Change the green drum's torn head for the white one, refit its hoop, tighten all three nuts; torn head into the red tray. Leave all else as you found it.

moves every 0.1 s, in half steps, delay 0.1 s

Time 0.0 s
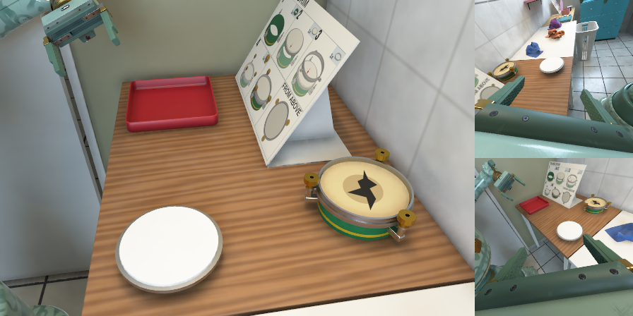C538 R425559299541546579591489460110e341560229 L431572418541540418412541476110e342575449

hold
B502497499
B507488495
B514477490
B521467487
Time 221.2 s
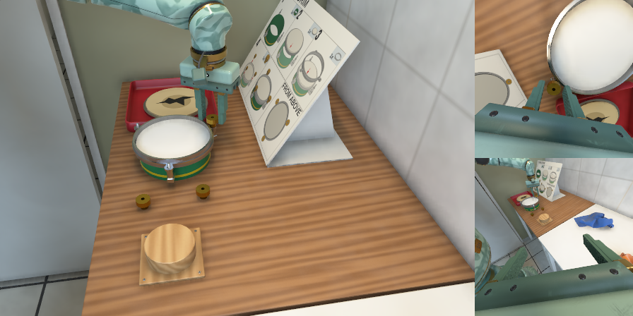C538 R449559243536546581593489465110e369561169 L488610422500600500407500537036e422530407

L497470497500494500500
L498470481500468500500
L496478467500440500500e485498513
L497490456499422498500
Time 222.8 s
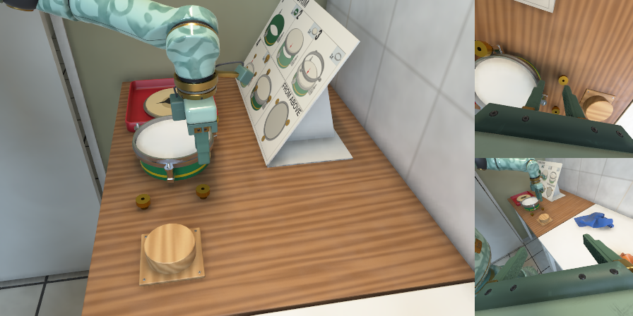C538 R449559243536546581593489465110e369561169 L485607384500600500535500406036e418537407

L496502467500446500500
L497500484500470500500
hold
hold
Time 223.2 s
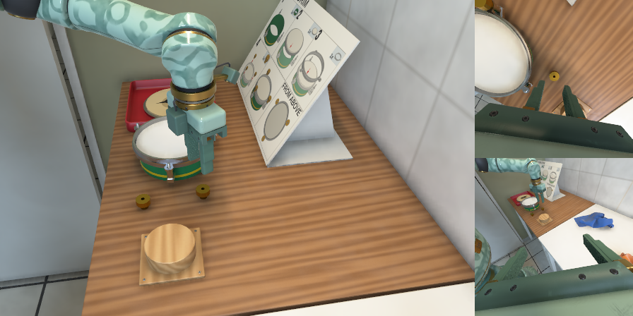C538 R449559243536546581593489465110e369561169 L484607380500600500559500419036e418538406

hold
hold
L499514498
L499532498
L502544499
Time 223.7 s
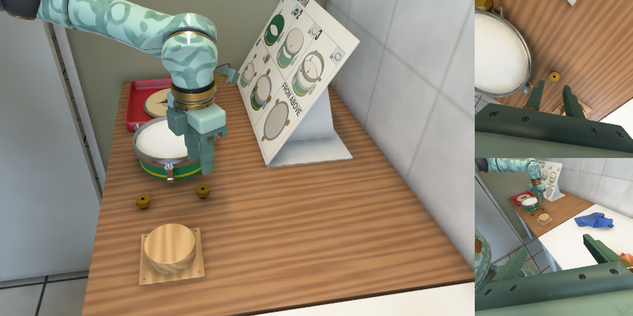C538 R449559243536546581593489465110e369561169 L484609379500600500558500419036e418540405

L502550499
L499548498
L500540500
L498530501
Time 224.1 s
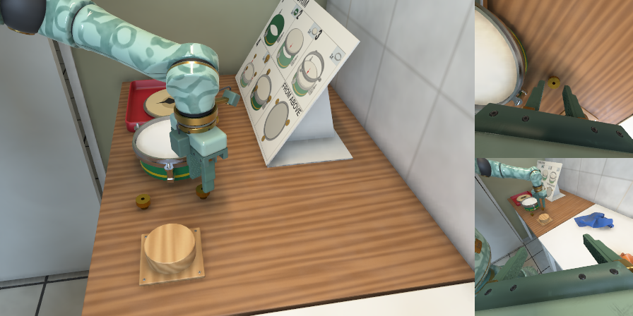C538 R449559243536546581593489465110e369561169 L484620379500600499558500419036e419545402

L500516500
L500506500
hold
hold
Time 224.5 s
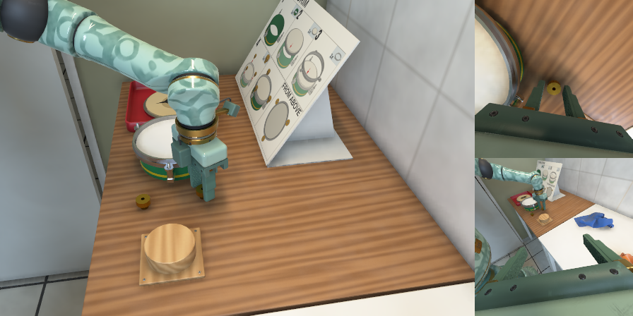C538 R449559243536546581593489465110e369561169 L484623379500600499558499419036e419546401

hold
L498500501501500502479
hold
hold
hold
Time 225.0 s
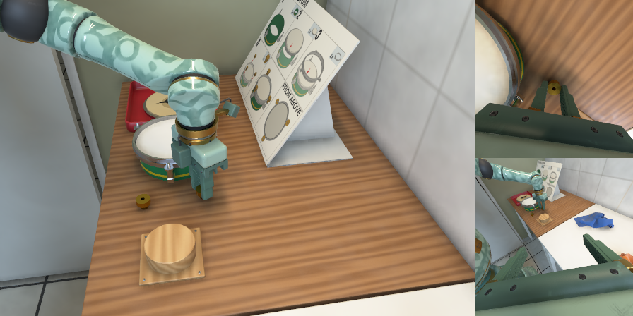C538 R449559243536546581593489465110e369561169 L484623379499600500558500419025e419546401

L500496500
L500484500
L500468500499494498500
L500444500499466498500
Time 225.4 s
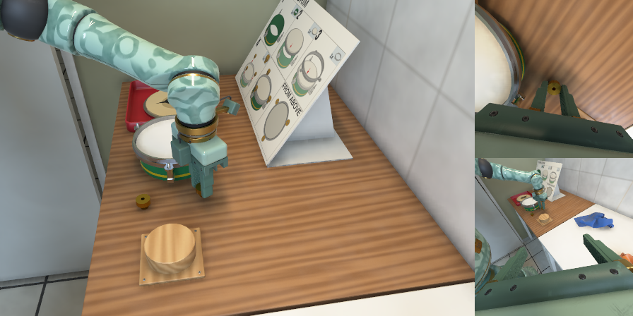C538 R449559243536546581593489465110e369561169 L484620379500600500560500420025e419544402

L497424503500434500500
L484420515500420500500
L469432528498418501500e465482533
L452456549498416501500
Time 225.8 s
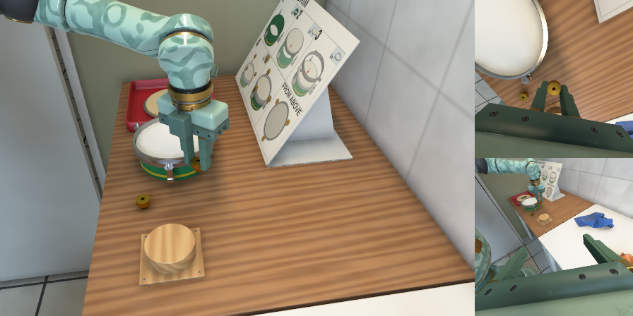C538 R449559243536546581593489465110e369561169 L481604383501600500593499463025e414539409

L437482565498418501500
L430492573498416501500
L429494571498416501500
L430494570500418500500
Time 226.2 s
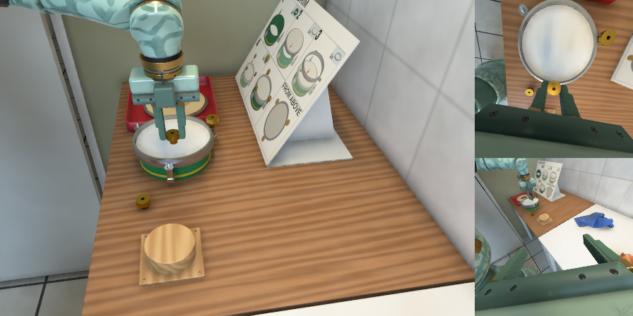C538 R449559243536546581593489465110e369561169 L467601397500600500597500525025e399535418

L430494573500418500500
L430494573500418500500
L434494567499420498500
L446494557499434498500
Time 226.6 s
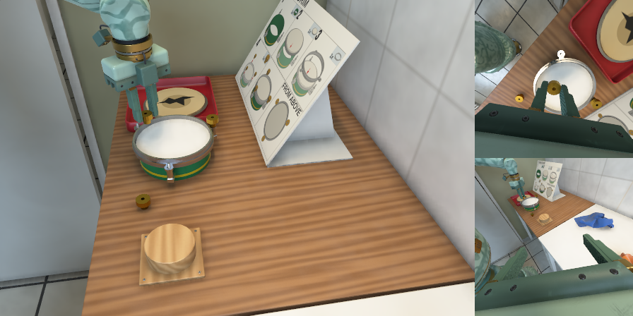C538 R449559243536546581593489465110e369561169 L452600413501600500564499577025e384522425

L460494543498452501500
L478496523498472501500
hold
L497500500
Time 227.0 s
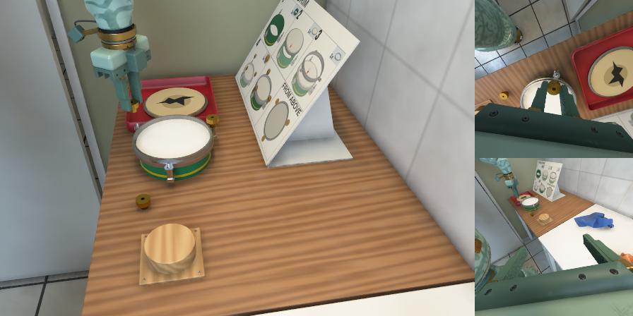C538 R449559243536546581593489465110e369561169 L447599419500600500544500590025e382514427

hold
hold
hold
L501510504
L501520507
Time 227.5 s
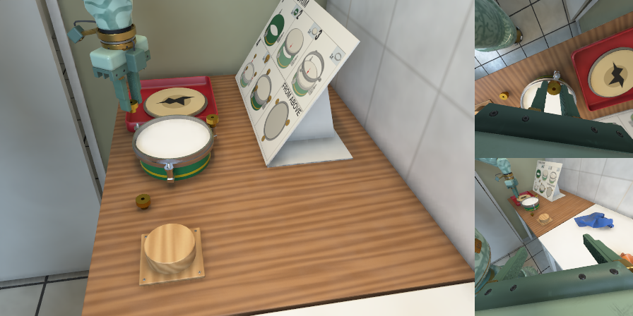C538 R449559243536546581593489465110e369561169 L447600419500600500544500590025e382514427

L501526507
L501526507
L500522503
L500514500
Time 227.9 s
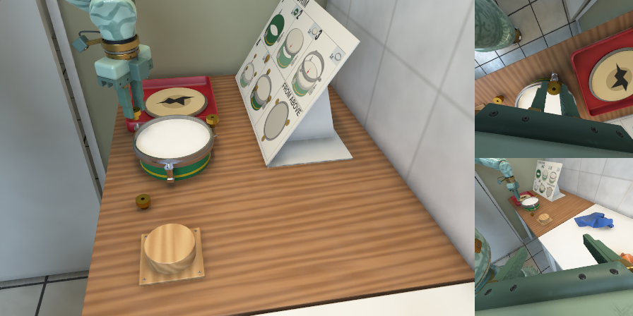C538 R449559243536546581593489465110e369561169 L447606420500600499544500590025e382519426

L500506500
hold
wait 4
L500502500
L500506500
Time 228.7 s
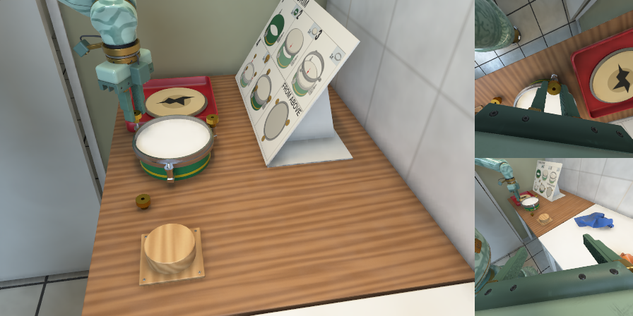C538 R449559243536546581593489465110e369561169 L447607420500600500544500590025e382520426

L500508500
L500506500
L500504500
L500506500
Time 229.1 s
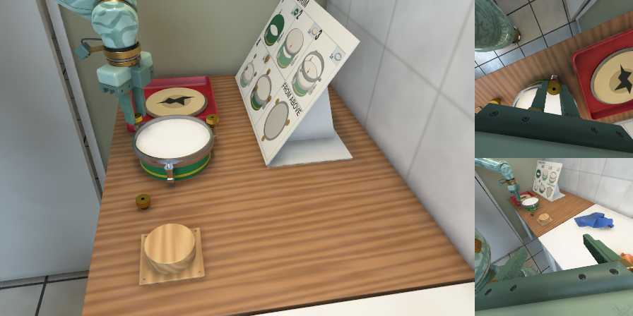C538 R449559243536546581593489465110e369561169 L447608420500600500544500590025e382521426

L499508498
L499506498
hold
hold
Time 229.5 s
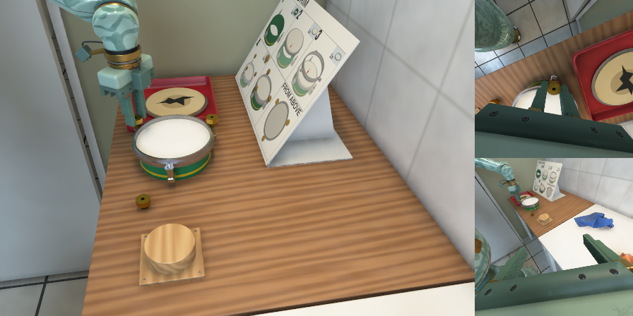C538 R449559243536546581593489465110e369561169 L447609420500600499544500590025e383522426

L500502500503546500500
L500502500503590500500
L500502500501606502500
L500502500500608500500
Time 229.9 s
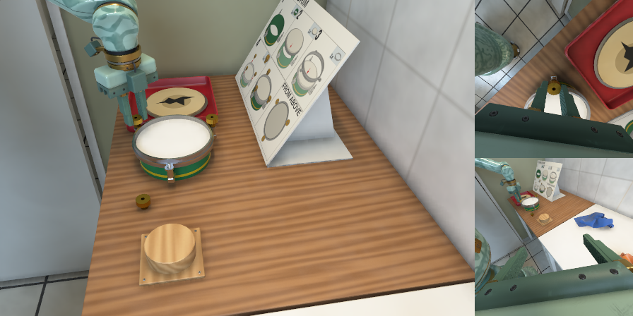C538 R449559243536546581593489465110e369561169 L447610420500600500583500555025e383522426

L500502500500608500500
L500502500503606500500
L500502500503606500500
L501502502501608502500
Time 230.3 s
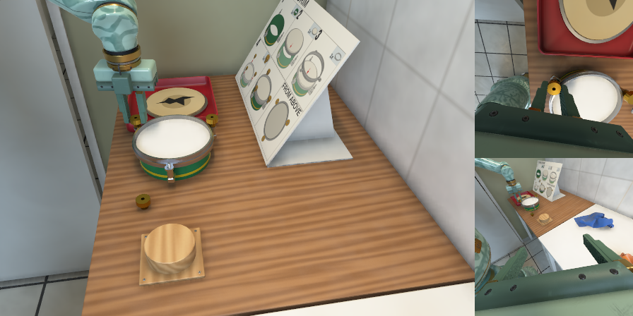C538 R449559243536546581593489465110e369561169 L447610420500600500598500478025e383521426

L501502502501606502500
L501502502500606500500
L500502500500606500500
L500502500501606502500
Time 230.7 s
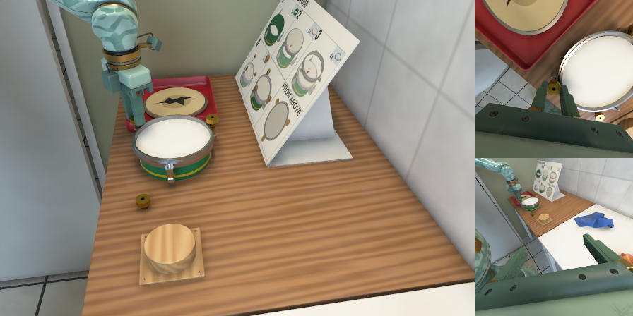C538 R449559243536546581593489465110e369561169 L447610420500600500552500415024e383521426

L502502499501608502500
L502502499501606502500
L502502499501606502500
L502502499500608500500
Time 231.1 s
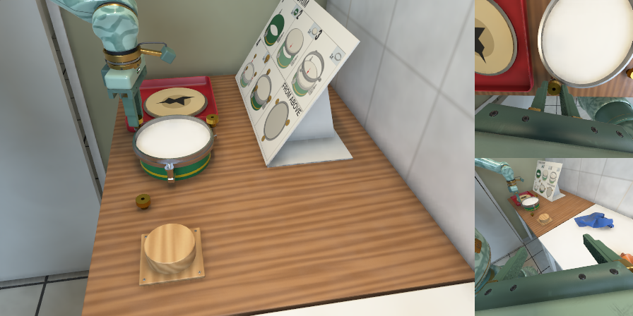C538 R449559243536546581593489465110e369561169 L447610420500600500474500404024e384521426

L502502499500606500500
L499502498500606500500
L499502498500604500500
L500502497501606502500
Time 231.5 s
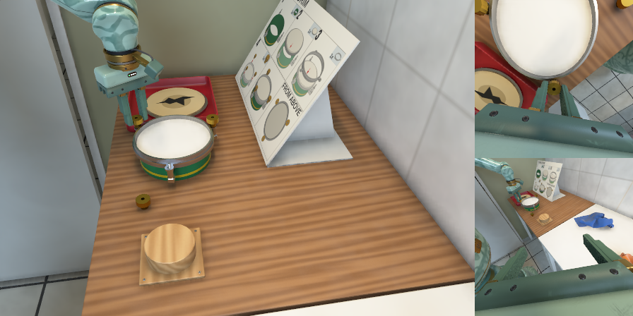C538 R449559243536546581593489465110e369561169 L447610420500600500412500453024e384520426

L500502497501606502500
L499502498501606502500
L499502498501606502500
L499502498501606502500
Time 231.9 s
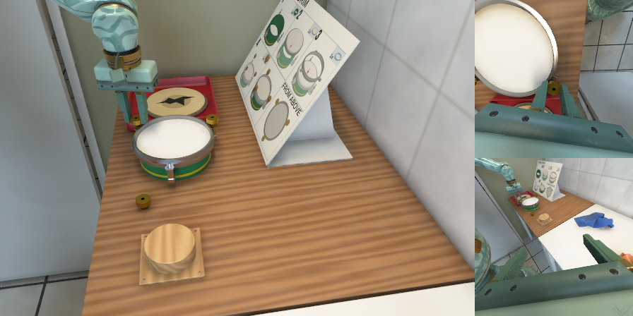C538 R449559243536546581593489465110e369561169 L447610420500600500405500531024e384520426

L499502498500606503500
L499502498500598503500
L497502500501560502500
L497502500501522502500
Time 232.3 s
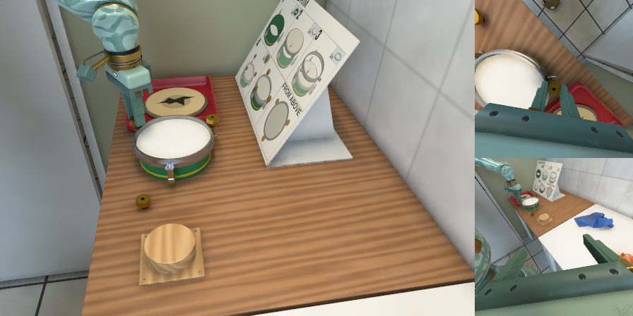C538 R449559243536546581593489465110e369561169 L447610420501600500443500582024e384520426

hold
hold
L497502500500498500512
hold
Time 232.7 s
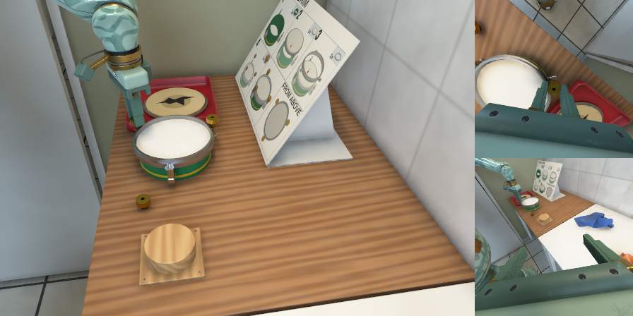C538 R449559243536546581593489465110e369561169 L447610420501600500445501584027e384520426

hold
hold
L500498500501492502500
L500498500500456500500
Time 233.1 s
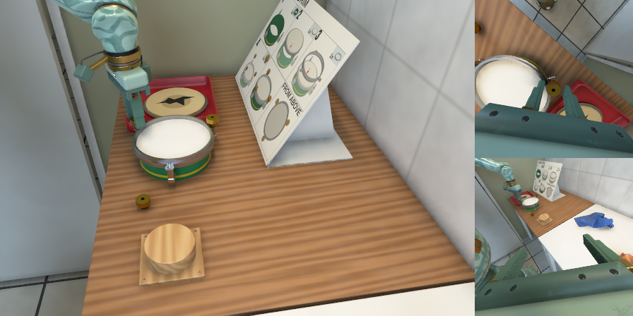C538 R449559243536546581593489465110e369561169 L447610420500600500443500582036e384520426

L500500500499416498500
L500500500499396498500
L500498500500394500500
L500498500500394500500
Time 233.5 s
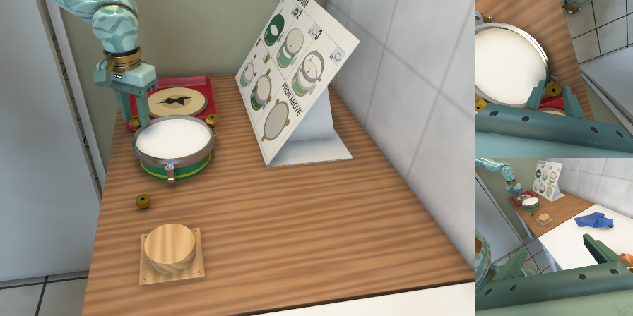C538 R449559243536546581593489465110e369561169 L447610420500600500403500525036e384520426

L500498500499394498500
L500500500499394498500
L498500501499396498500
L500498500499394498500
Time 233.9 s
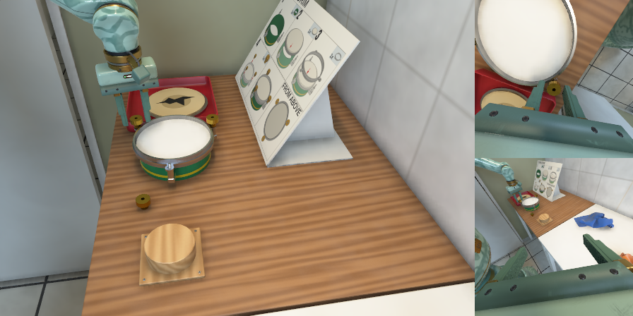C538 R449559243536546581593489465110e369561169 L447610420500600500415500448036e384521426

L500498500500394500500
L499500498500394500500
L499500498502394499500
L500498500500394497500
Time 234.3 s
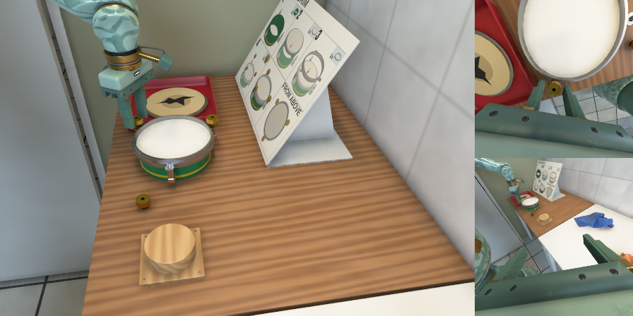C538 R449559243536546581593489465110e369561169 L447610420500600500480500402036e383521426

L500498500499396498500
L498500501499396498500
L500500500499394498500
L499498498500396500500
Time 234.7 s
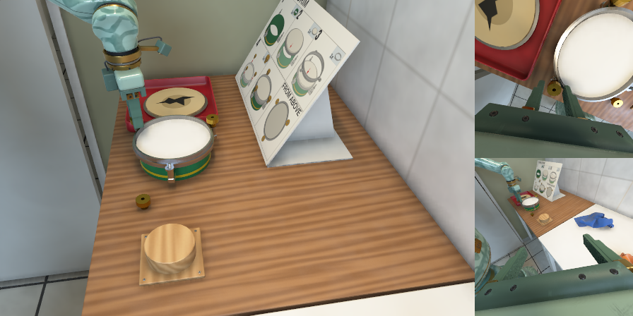C538 R449559243536546581593489465110e369561169 L447610420500600500556500417036e383521426

L499498498500394500500
L500500500499392498500
L498500501499394498500
L500500500499394498500
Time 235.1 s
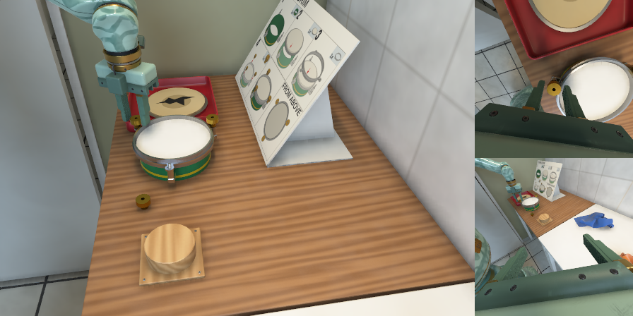C538 R449559243536546581593489465110e369561169 L447610420500600500599500483036e383522426

L500498500500394500500
L499500498500394500500
L499500498499396498500
L499500498499394498500
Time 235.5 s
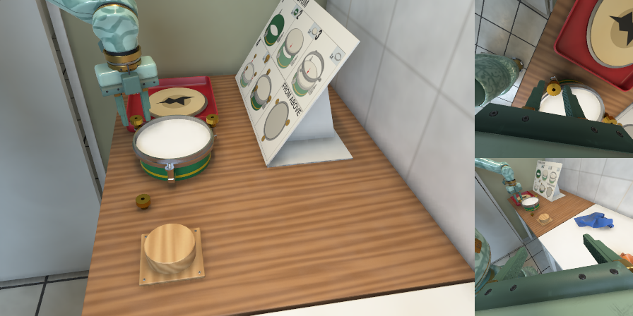C538 R449559243536546581593489465110e369561169 L447610420500600500580500560036e383522426

L498498501499402498500
L500498500500438500500
L500498500500478500500
hold
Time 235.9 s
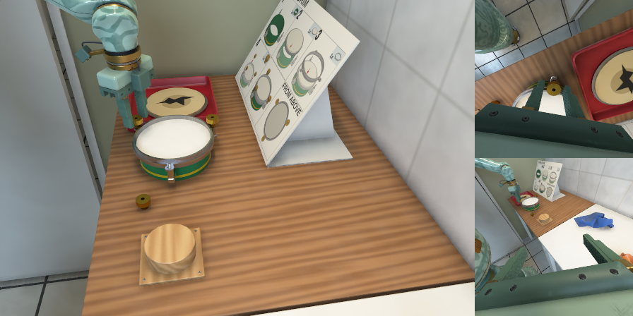C538 R449559243536546581593489465110e369561169 L447610420500600500544500590036e382523426

hold
L500500500500502500479
hold
hold
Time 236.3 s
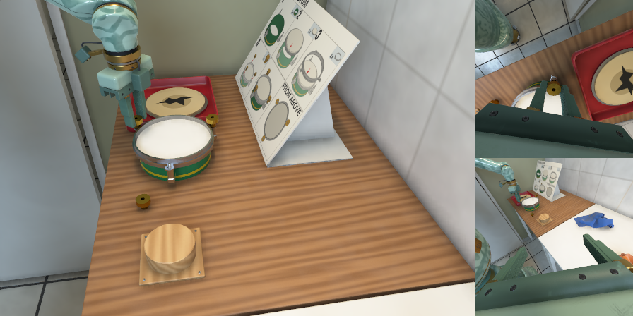C538 R449559243536546581593489465110e369561169 L447610420500600500544500590025e382523426

hold
L499500498500508500500
L499500498500544500500
L499500498501584502500
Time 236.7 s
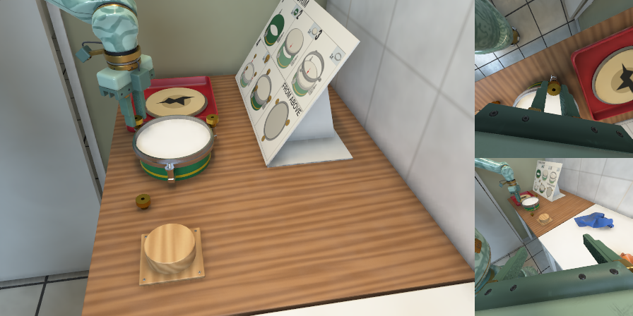C538 R449559243536546581593489465110e369561169 L447610420500600500557500582024e382522426

L500500500501602502500
L500500500501606502500
L500500500501606502500
L500500500501606502500
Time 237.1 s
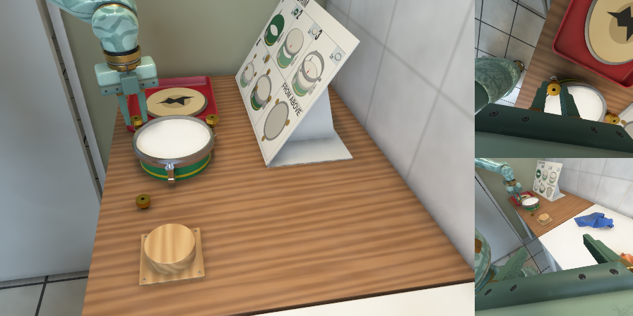C538 R449559243536546581593489465110e369561169 L447610420500600500598500518024e383522426

L497500500501606502500
L497500500501606502500
L498500501501606502500
L500500500501606502500
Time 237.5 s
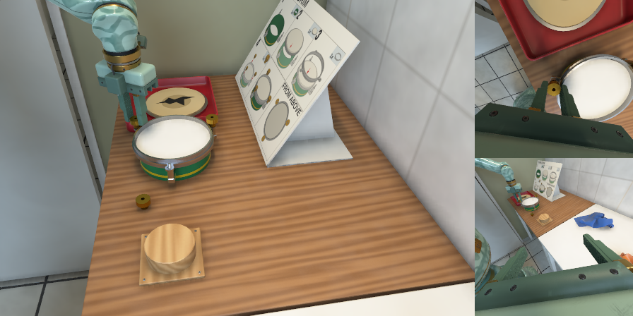C538 R449559243536546581593489465110e369561169 L447610420500600500581500441024e383521426

L498500501501606502500
L498500501501606502500
L498500501501606502500
L498500501503604500500
